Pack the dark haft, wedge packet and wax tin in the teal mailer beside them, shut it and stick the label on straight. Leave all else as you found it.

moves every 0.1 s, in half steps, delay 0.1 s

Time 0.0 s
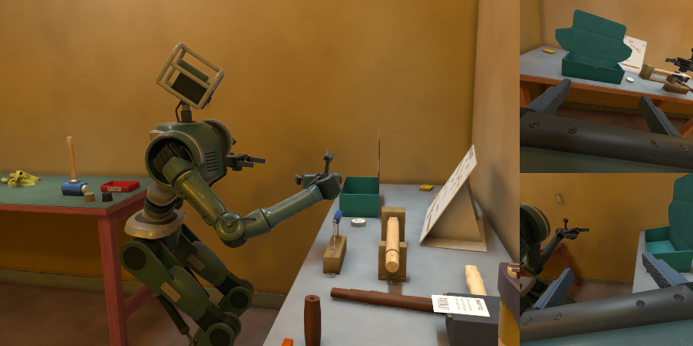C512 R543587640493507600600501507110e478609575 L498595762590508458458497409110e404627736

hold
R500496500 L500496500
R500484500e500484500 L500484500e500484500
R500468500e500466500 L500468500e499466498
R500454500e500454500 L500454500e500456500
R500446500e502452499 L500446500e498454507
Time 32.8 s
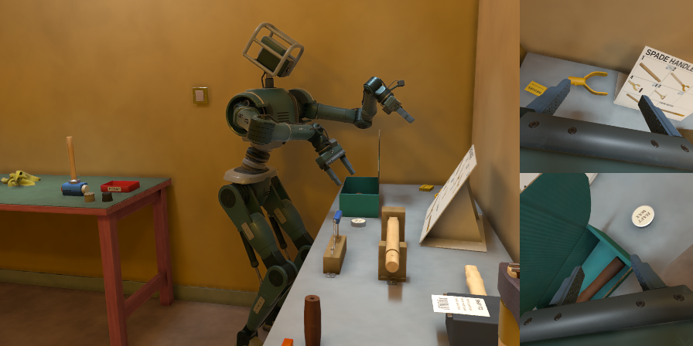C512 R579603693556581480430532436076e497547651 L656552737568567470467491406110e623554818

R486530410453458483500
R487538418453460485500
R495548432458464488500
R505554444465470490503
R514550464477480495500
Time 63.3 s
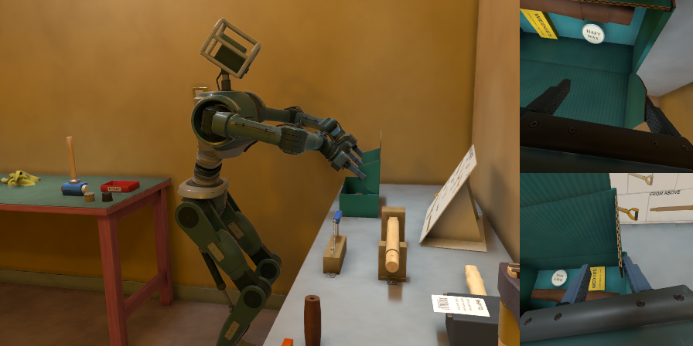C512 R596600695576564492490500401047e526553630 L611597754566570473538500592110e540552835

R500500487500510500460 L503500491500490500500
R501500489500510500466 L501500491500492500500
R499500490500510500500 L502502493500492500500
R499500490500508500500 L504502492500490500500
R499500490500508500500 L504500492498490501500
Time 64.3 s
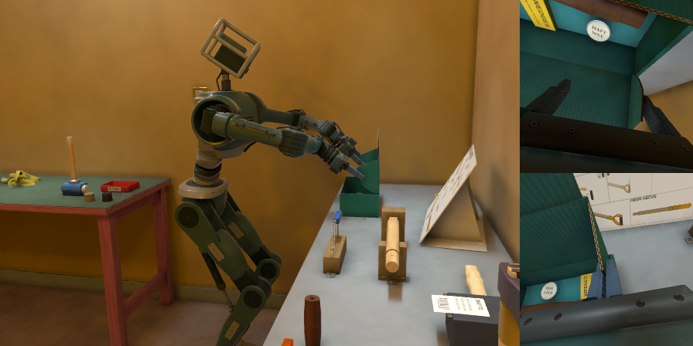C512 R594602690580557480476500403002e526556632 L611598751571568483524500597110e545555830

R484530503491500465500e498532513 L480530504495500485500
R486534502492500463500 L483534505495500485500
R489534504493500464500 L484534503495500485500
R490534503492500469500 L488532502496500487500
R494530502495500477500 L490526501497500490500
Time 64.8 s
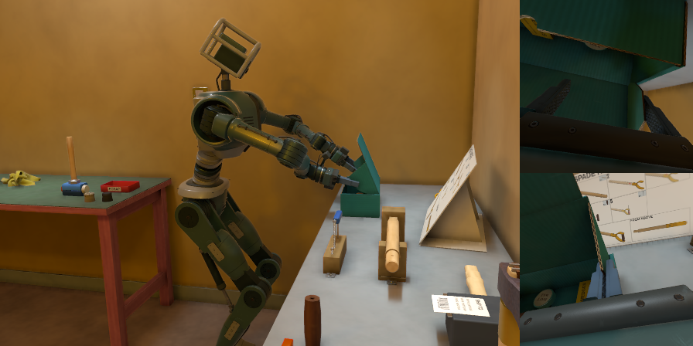C512 R590608691594523476476500403002e525565635 L606606752580557480524500597110e540561833

R496524501497500484500 L494518500498502492500
L497510499
R500512500
hold
hold
L483492505
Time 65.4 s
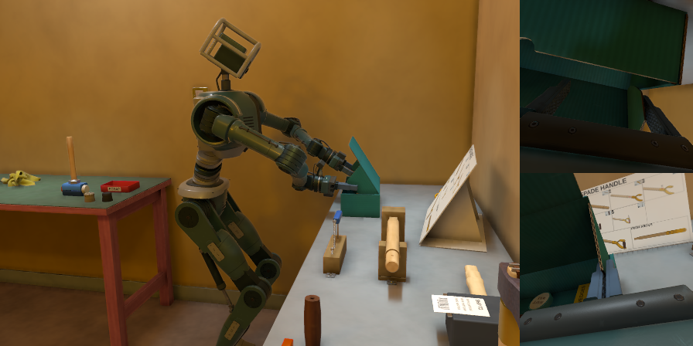C512 R589610691596510475475500403002e525571639 L605609752582553479525500597110e538564834

L461482510e489482518
L440468515503500501500
L429454514506506505489
L440436504516518512500
L462422493529530518480
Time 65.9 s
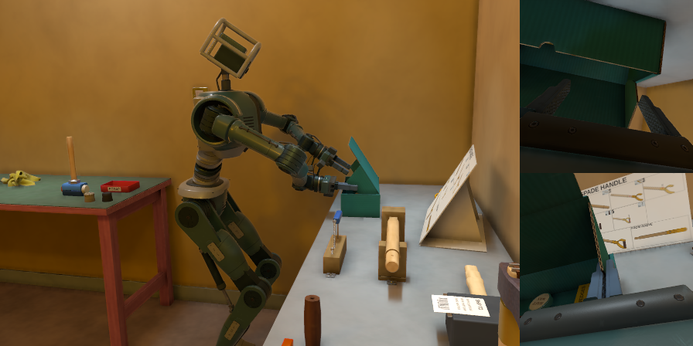C512 R589610691596510476475500403002e525571639 L593603755581554478527499596110e534560839

L474416485536538522500
L476414482537540526488
L476410482537542526500
L482414483536542522489
L497410476536550516500
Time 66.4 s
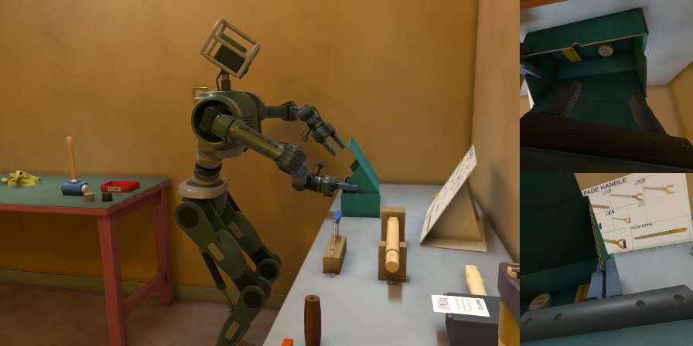C512 R589610691596510476475500403002e525571639 L584581752560576475558481579080e538545839

L516410465532560507489e537448459
L541422456524566497500e533456458
L558440452516566491491
L573464452513568489500
L580486454512568492500
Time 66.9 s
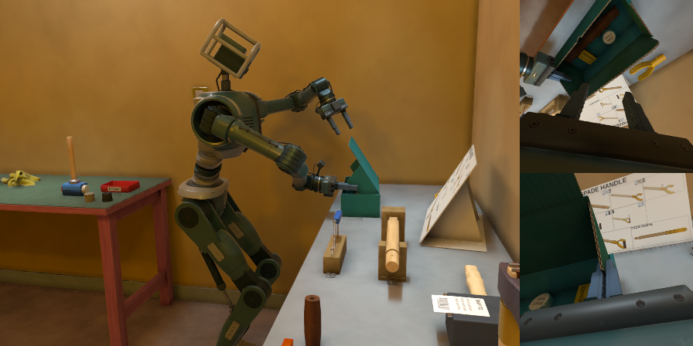C512 R589610691596510476475500403002e525571639 L591559742543585469589467532052e547533828

L579514456513566494500
L568532464511560494500
L540542479508540498500
L506544494504516499500
L485536505
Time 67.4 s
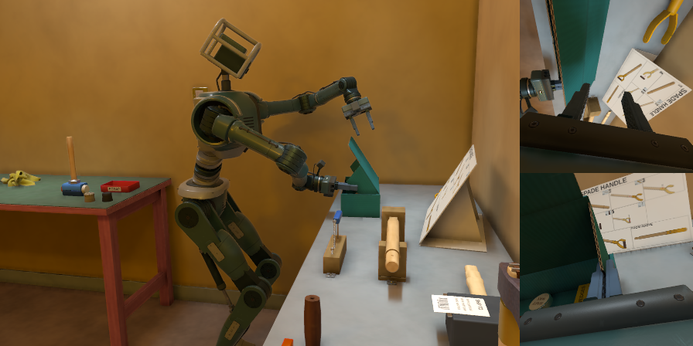C512 R589610691596510476475500403002e525571639 L608562732526587458590463479052e555536816

L477526507500500500500
L473524508501500504500
L473528506502500508500
L473536508502500512500
L475550508503500516500e496508508
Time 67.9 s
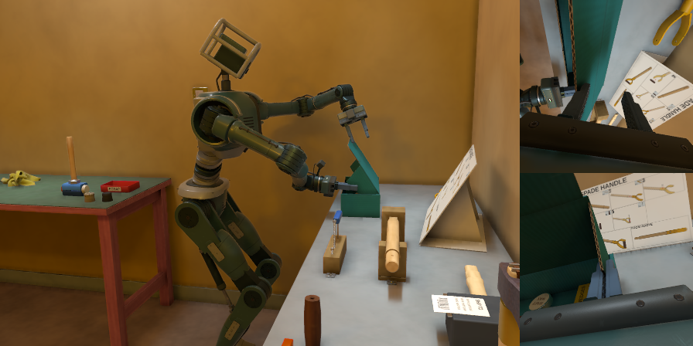C512 R589610691596510476476500403002e525571639 L602569734524588459591465477052e553539819

L481562506505500515500e500512500
L492568502507500515500
L504570501505500515500
R502504499501500504500 L516566497504500513500
L523560495504500511500
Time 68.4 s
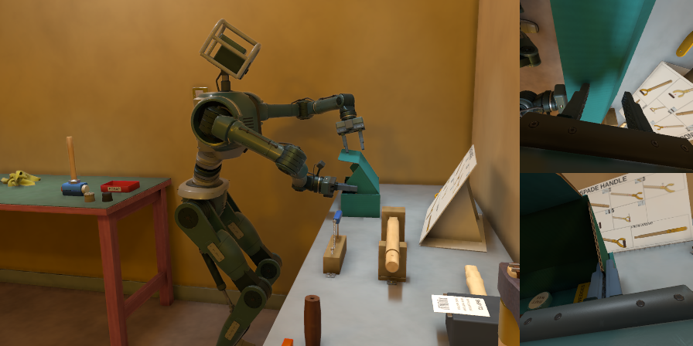C512 R589611691596511476476500403002e525571639 L597582735510592462595479476053e554543819

L529552493504500511500
L534544489503500510500
L536536489502498508500
L524524490501498504500
hold
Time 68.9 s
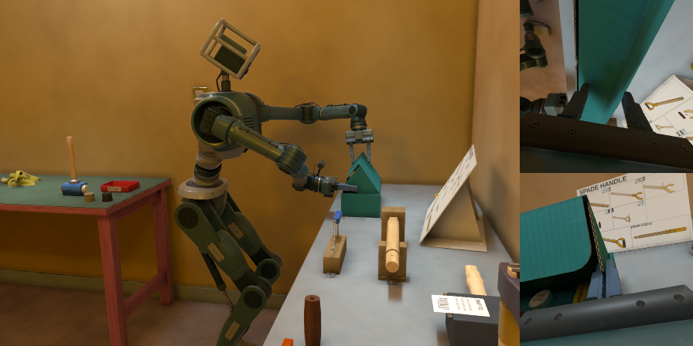C512 R589611691596511475475499403002e525571639 L604593734500594465597491475053e557547811

L505508496499500498500
hold
hold
L499512498498500494500
L496516499498500492500
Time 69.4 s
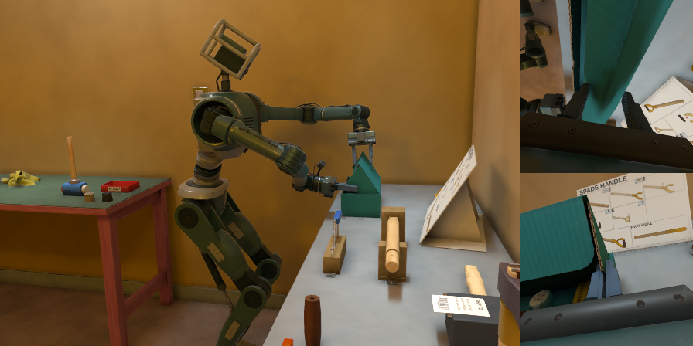C512 R589611691596511475475499403002e525571639 L605594733499594465597492475053e558548809

L496516499498500492500
R500504500503500503510
L502508499
hold
hold
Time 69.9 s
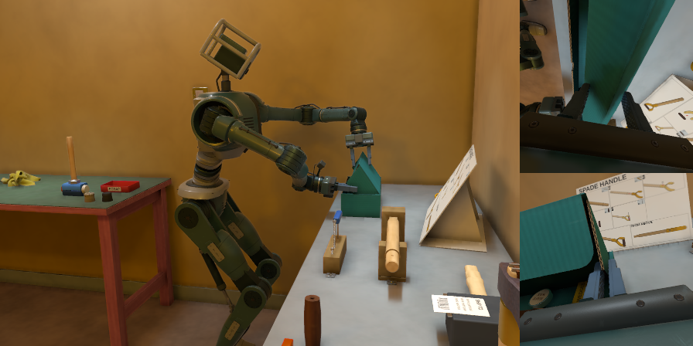C512 R589612691596512476475500403012e525571639 L604596733502593464596488475053e557549812

R498500501500500500500
R484498503
R467498508
R445496513e497504503
R429492514 L500508500499500496496
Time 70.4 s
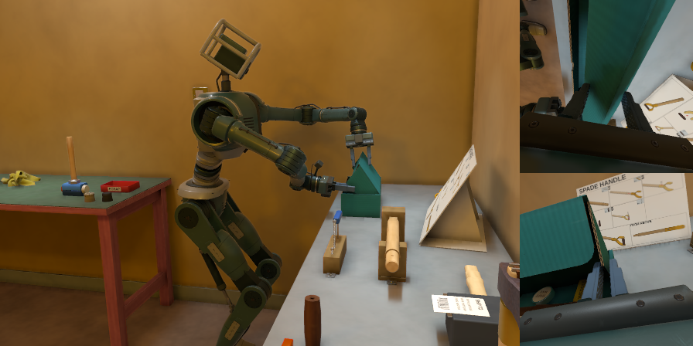C512 R586611692596512476475500403012e524572638 L604596733502593464596488475053e557549812

R426484504 L501510502498500492500
R432478490e482510476 L499514503498498488500
R450476482e473516469 L492518502497498482497
R469482482e472518471 L489524504495500478500
R486490490e484510484 L485528505495500477500
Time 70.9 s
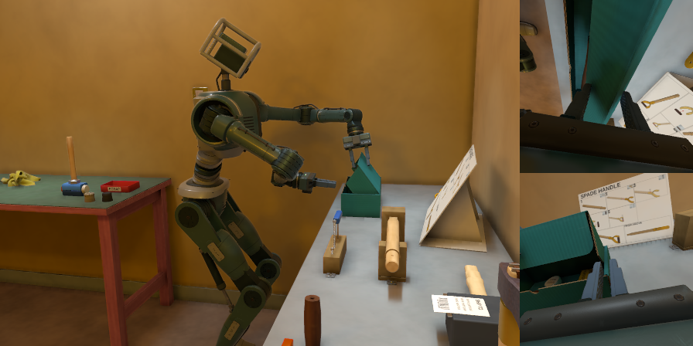C512 R568606692596513476476500403012e520574634 L603597733511592462595479476048e555549816

Re494504495 L485530505495500477500
R502500499 L485532505495500485500
L485532505498500492500
L485532505501500502490
L487530504504500513490
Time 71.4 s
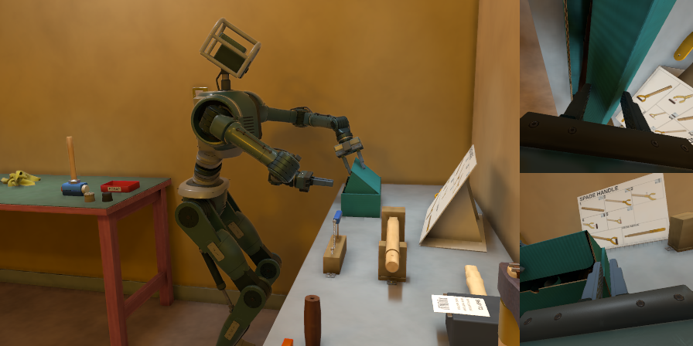C512 R566605690596513476476500403012e518576632 L599602734527586457589461477049e549552824

L489528504508500527490
R500500500 L489524504510500532506
L494516502507500523500
L502500499499500498500
hold
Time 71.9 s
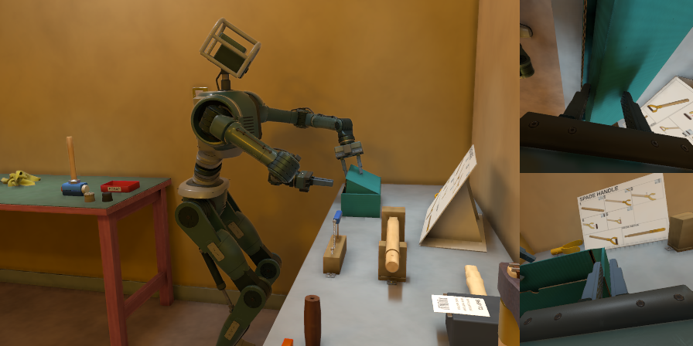C512 R566605690596512476476500403012e518576632 L596606735513591461594476476050e551553821

hold
hold
hold
L502516499505500515500
L498528501510500531500
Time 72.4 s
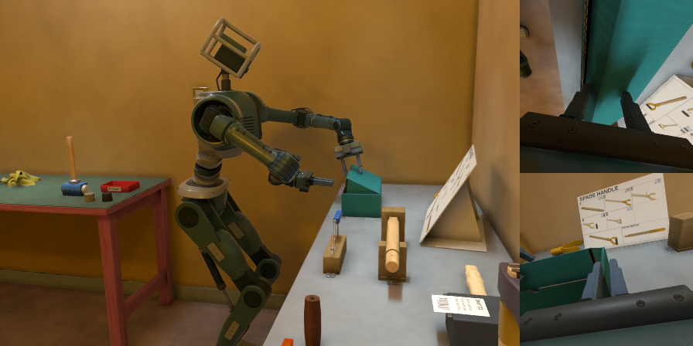C512 R566605690596513476476500403012e518576632 L596606735516590460593473476049e551553822

L492536502509500529500
L487534504507500521525
L483532505504500513500
L485530505503500510500
L490530503
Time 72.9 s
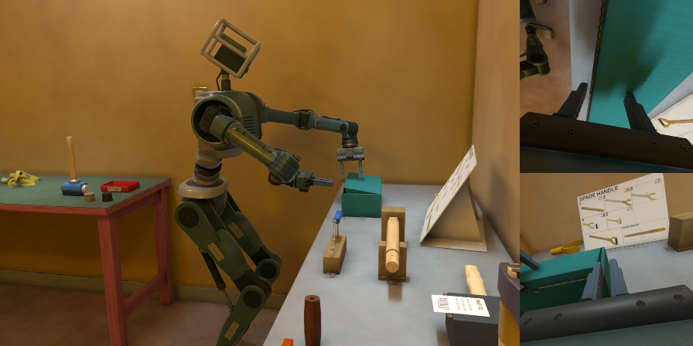C512 R566605690596513476475500403012e518576632 L594611736498594465597492475064e553555817

L497528503
L501520502
hold
hold
hold
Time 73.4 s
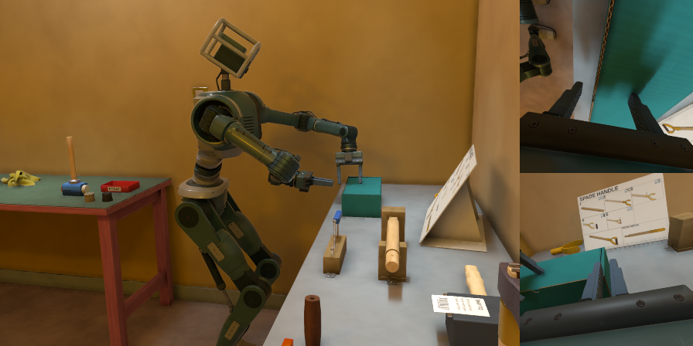C512 R566605690596512476476500403012e518575632 L592615736497594465597494475074e552557817

R498484501e494504494 L501492502
R497466499503500501503e487506485 L501470502503498501495
R512456486513498508500e483488467 L503444497503496497500
R531454471526496515493e482464449 L505432494506492492488
R547456462536496520500 L511440488512486484500
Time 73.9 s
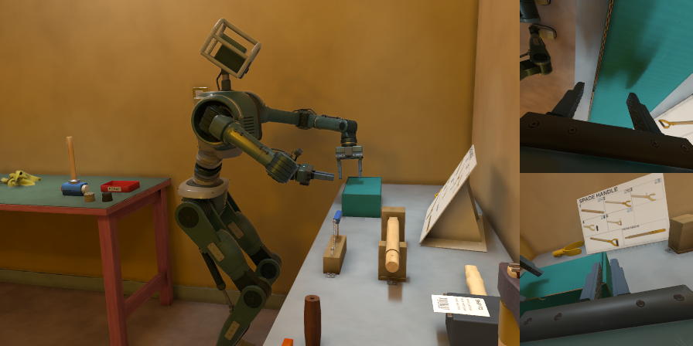C512 R568598689596518477476505403015e516575629 L593607736499594467597493477065e553554817

R554462458541496525492 L515458483518478476490
R555466455542498527500 L517468480520474471500
R553466456540500527495 L517470482520474469490
R554466458539500530500 L520470483518474469500
R550468459538502528500 L518470484517474467490
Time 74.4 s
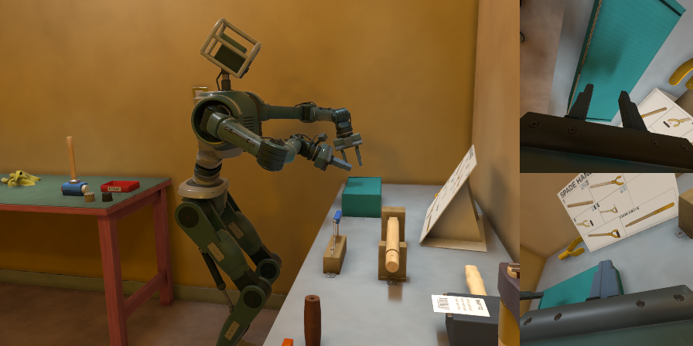C512 R582588677588546490472534410000e509562613 L597596732527595485596471495041e557546812

R538474467530504522500 L517468482517474467500e518472450
R526482477520502517500 L517466482515474468496e518470444
R513492489511500509500 L517464482515474466500
L515466483513476467500
R500500500 L512468486512480471500
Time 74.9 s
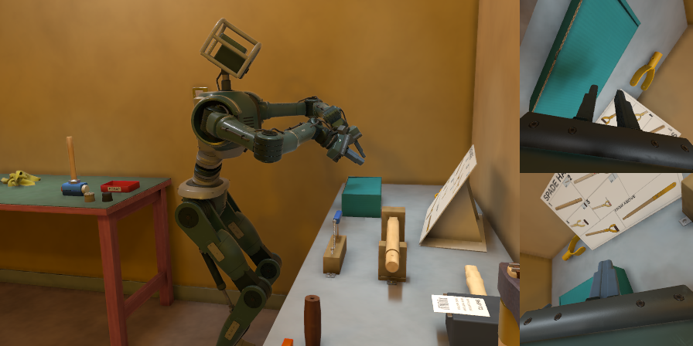C512 R590583671580560500464547419000e505555609 L601587727556583508582444510029e561539798

L510478491510484478500
L506488494505492488500
L501496497501498496500
hold
hold
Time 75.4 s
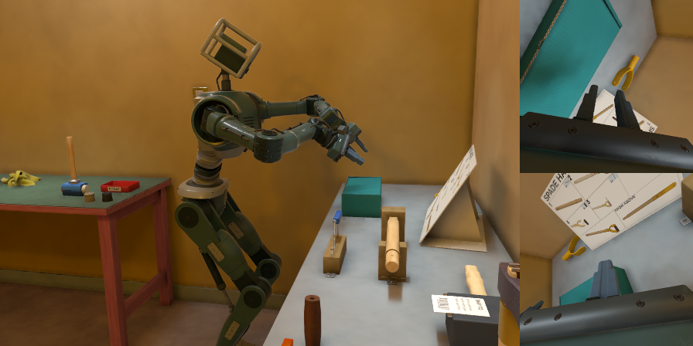C512 R590583671580560500464547419000e505555608 L603583725565574518572432514029e563537789

L500502500
hold
L500502500
L500504500
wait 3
B500499499
B501496496
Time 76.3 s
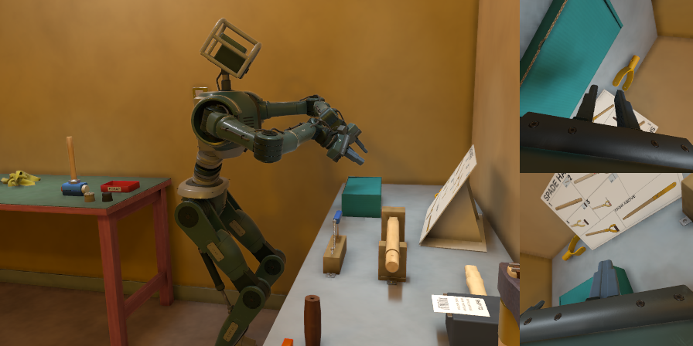C512 R590583671580560500464547419000e505555608 L603584725565574518572433514029e563537790

B503491493
B505486489
B506481485
B507477481
B508474478
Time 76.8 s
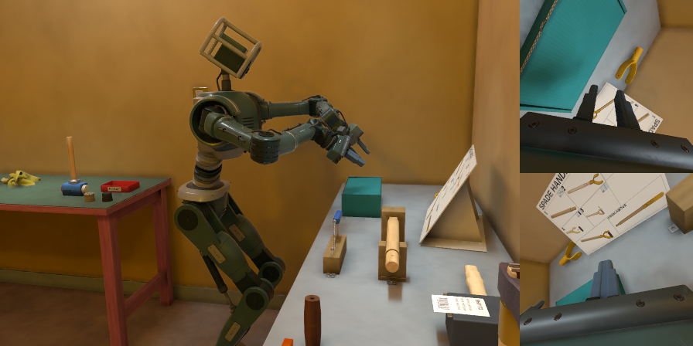C512 R588583661580560497462547420000e502555601 L603584715566574516573433512029e565537780

B509471475
B510468473
B511465471
B511463469
B511462468
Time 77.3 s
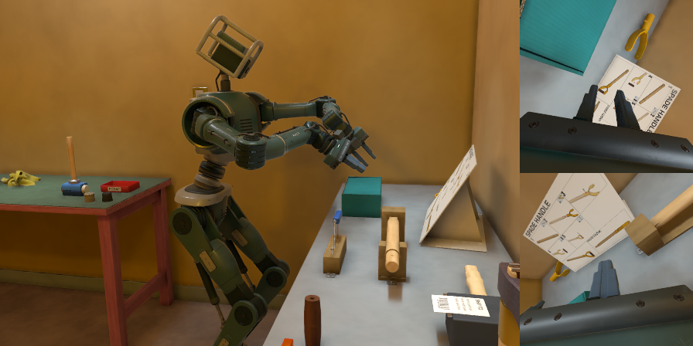C512 R582583633579560490454547424000e491555581 L602584685567574509574433505029e570537754

B511462468
B512461468
B512462469
B511464470
B510466471
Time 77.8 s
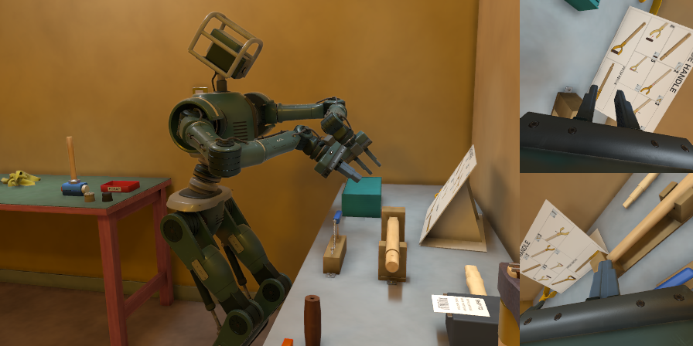C512 R571583598577560480446547430000e474555557 L597584646567574502574433496029e574537719

B510468473
B509471476
B508474479
B507479482
B505483485
